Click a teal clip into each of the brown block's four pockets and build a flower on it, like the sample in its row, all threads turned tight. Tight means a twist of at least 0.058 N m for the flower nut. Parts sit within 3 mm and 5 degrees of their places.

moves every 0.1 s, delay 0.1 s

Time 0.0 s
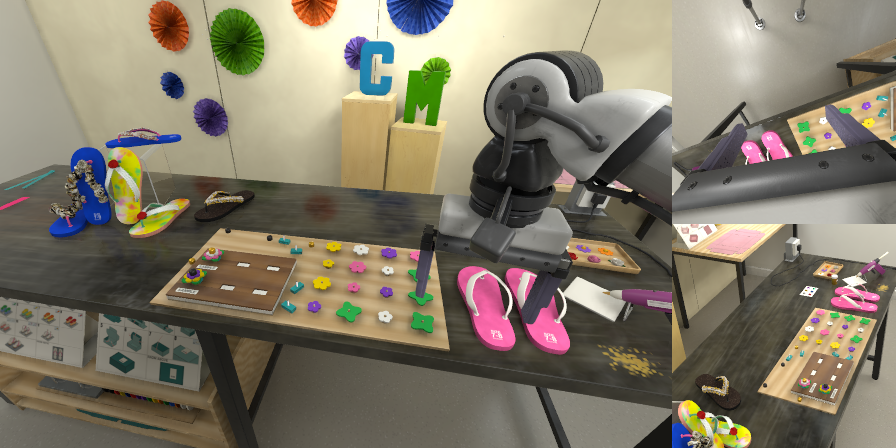C532 R538569313500600500406500534110e583544242

hold
B502502500
B508508500
B515516500
B523523500
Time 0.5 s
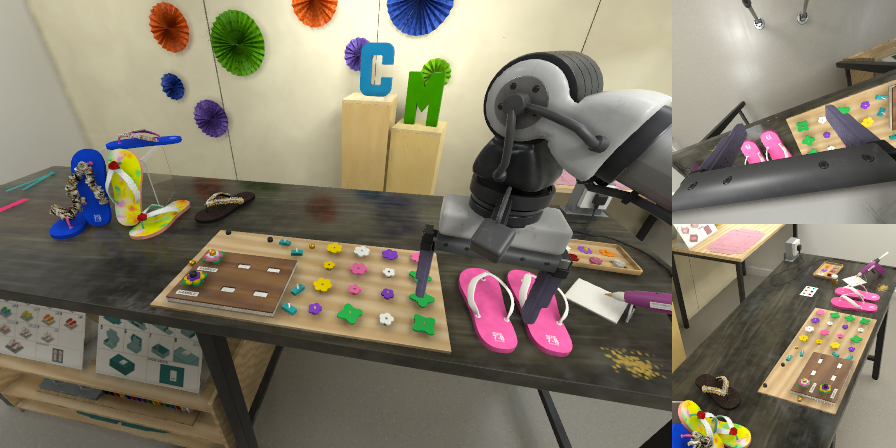C532 R538569313500600501406500534110e583544243

B529530500
B535535500
B538538500
B540540500
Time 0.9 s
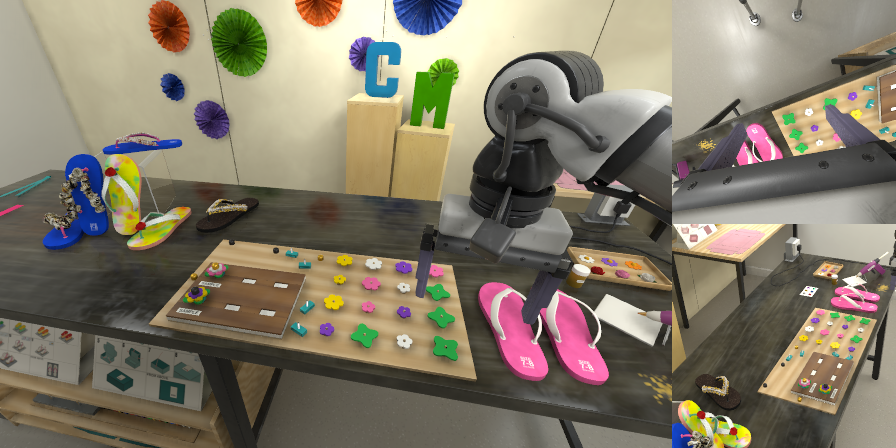C532 R538569313500600501406500534110e584544242

B539540499
B538538499
B535535500
B530531500
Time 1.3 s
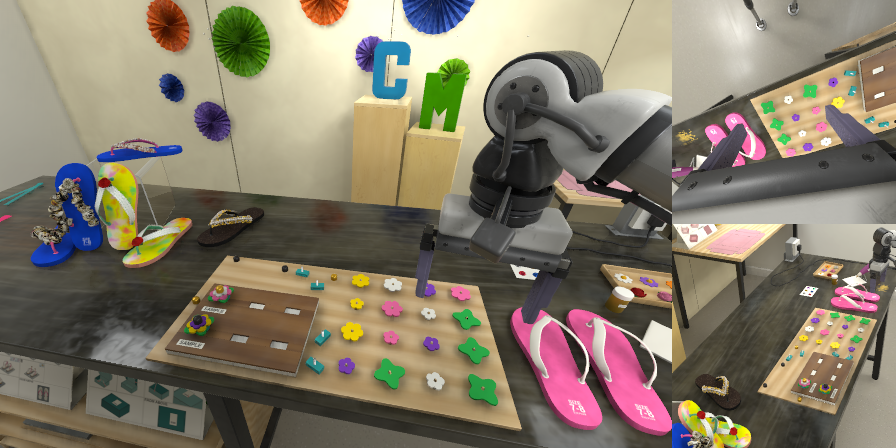C532 R538569313500600500406500534110e584543242

B524524500
B517517500
B509509500
hold
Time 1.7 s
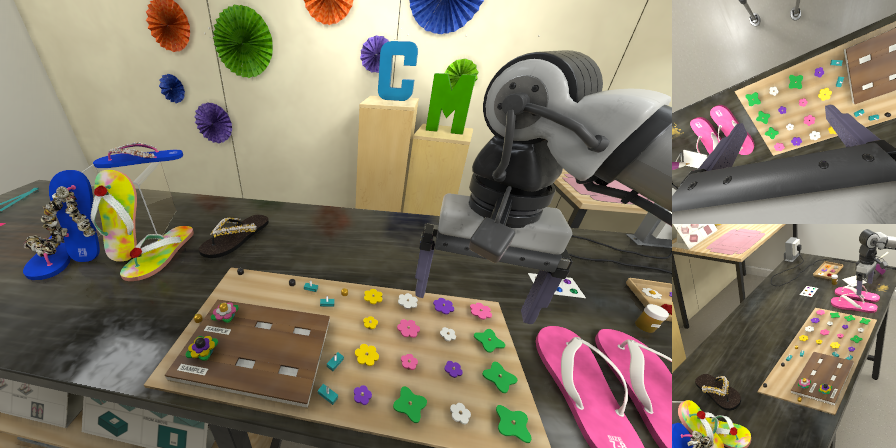C532 R538569313500600500406500534110e583543242

hold
hold
hold
hold
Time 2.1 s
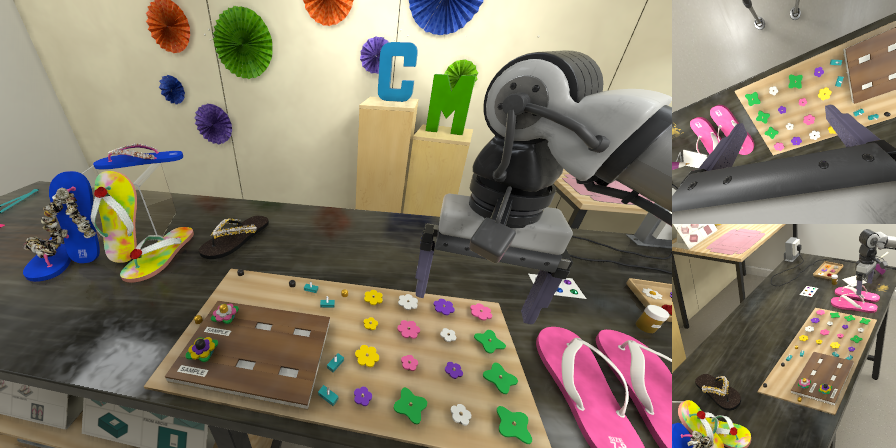C532 R538569313500600500406500534110e583543242

hold
hold
R489505506500499500500
R475512513
R461518521500498500500
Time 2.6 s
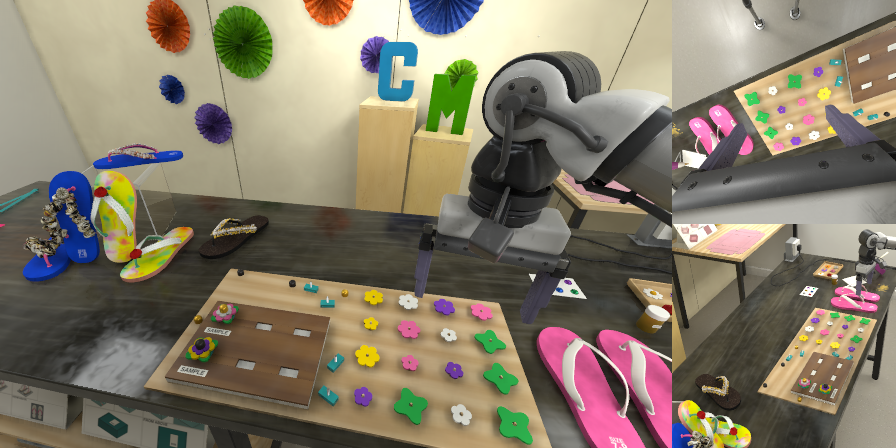C532 R535570315500600500406500533110e583543246

R452522525500497500500e492496547
R447524527500496500500e489500557
R446525528500497500500e487508564
R446525528500497500500e482511565
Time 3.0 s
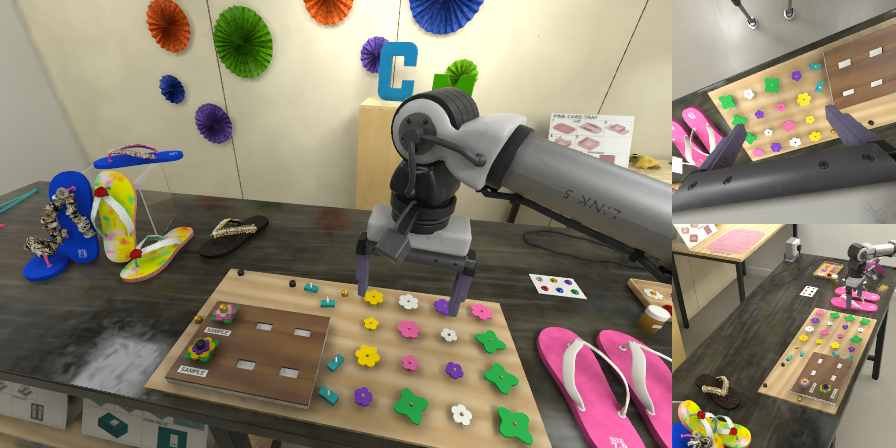C532 R516579325500600500404501529110e578542269

R445525529501497501500e477510561
R445525529501497501500e473516561
R446525528501497500500e468516558
R446526528501497500500e463510552
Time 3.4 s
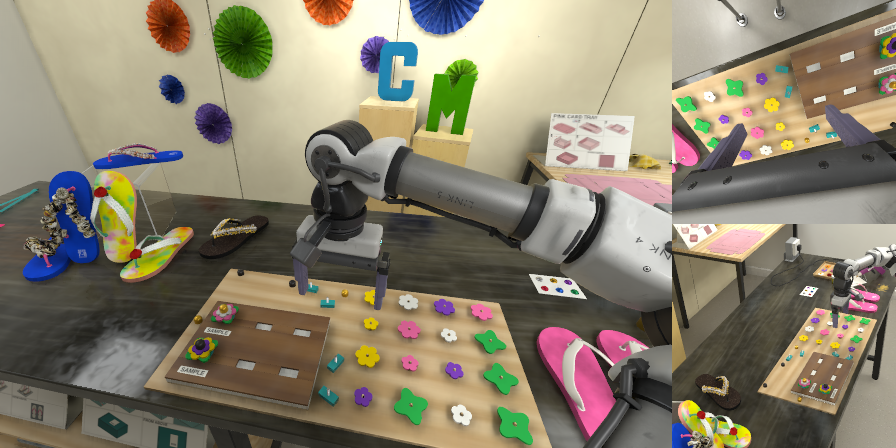C532 R493590337500600500403500526110e567548294

R446525529501496500500e459506546
R446525528e457507542
R449524527500497501500e457509537
R458519523501497501500
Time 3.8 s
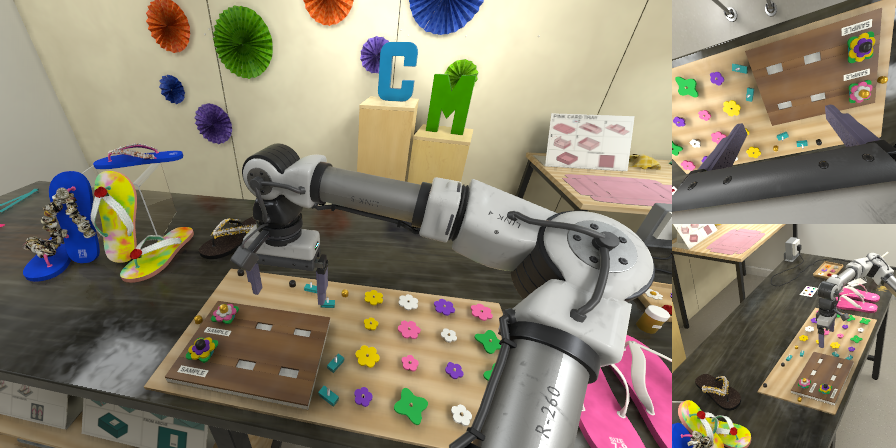C532 R471600349501600500402501521110e550550312

R470514517
R482508510
R492504505
hold
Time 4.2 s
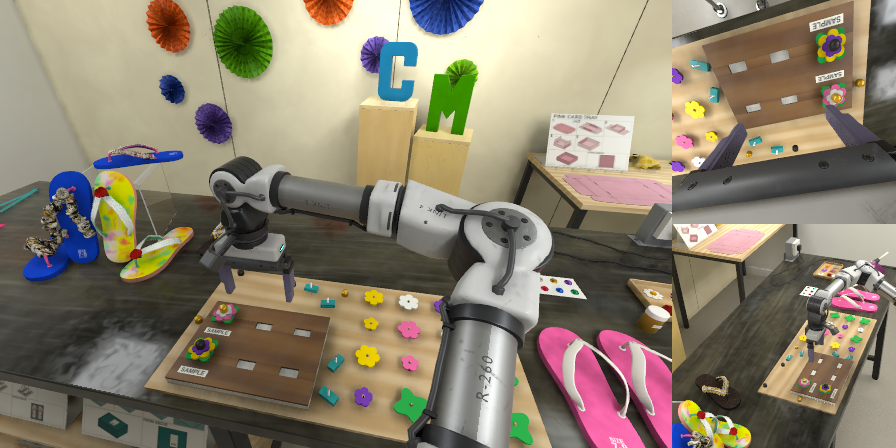C532 R460606355500600500402500519110e542552318

R499500501
R499500500500499500500
hold
hold
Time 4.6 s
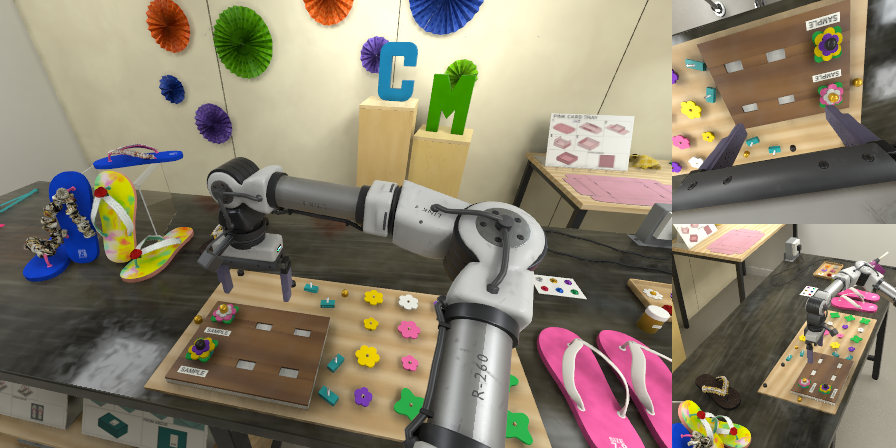C532 R459606355500600500402500518110e541553318

R507503510500502500460
R515507522500503500460
R524513535500504500460
R530516544500505500500
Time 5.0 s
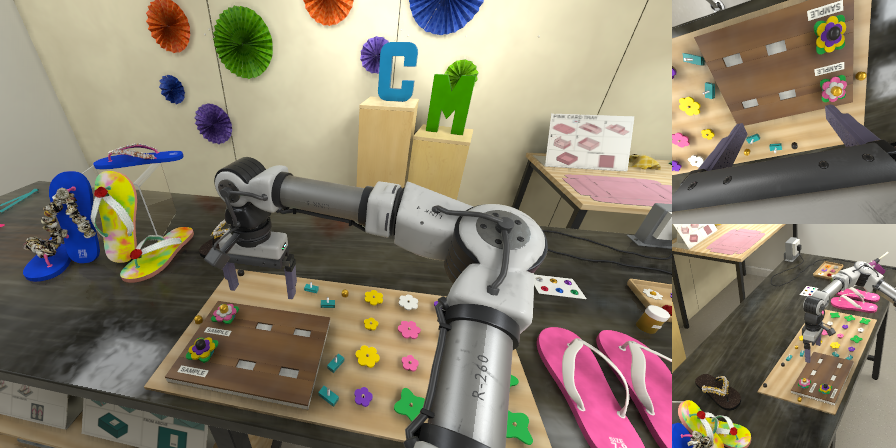C532 R463608361500600500402500521110e543555318

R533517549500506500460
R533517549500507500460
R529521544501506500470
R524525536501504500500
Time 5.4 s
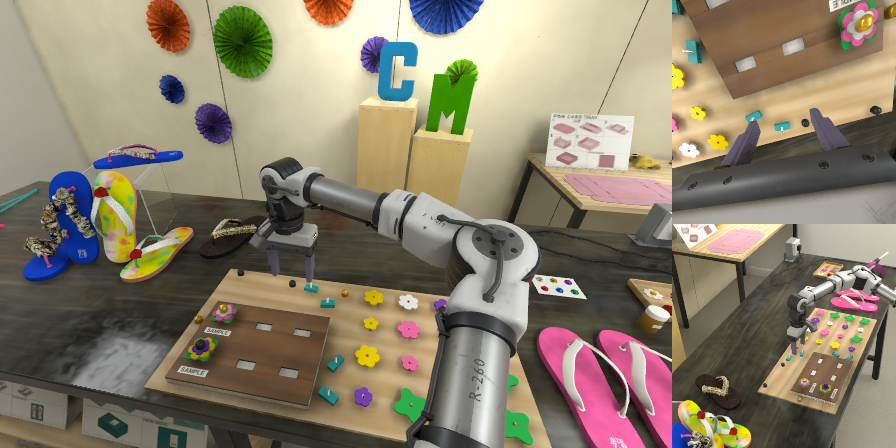C532 R477615381500600499405500530062e543562320

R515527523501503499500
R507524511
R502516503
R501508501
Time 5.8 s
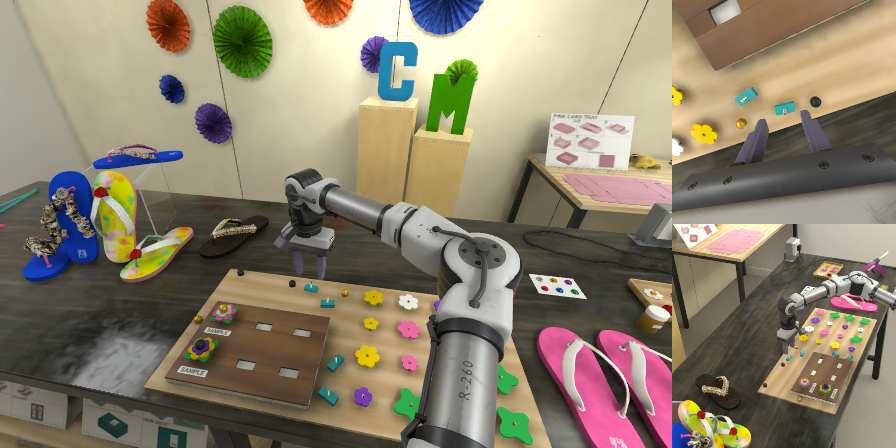C532 R482625389500600500406500533046e543567322

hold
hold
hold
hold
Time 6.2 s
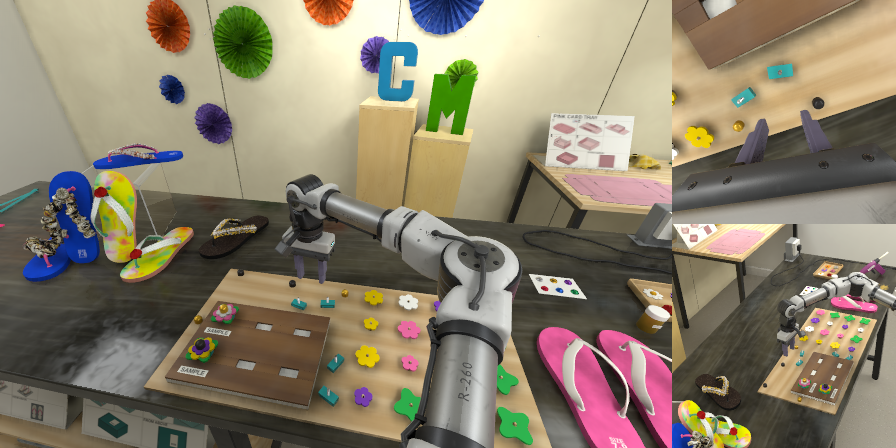C532 R482626389500600500406500533046e543567322

R499489499
R498478496
R491476483500503500500
R484484470500505500500
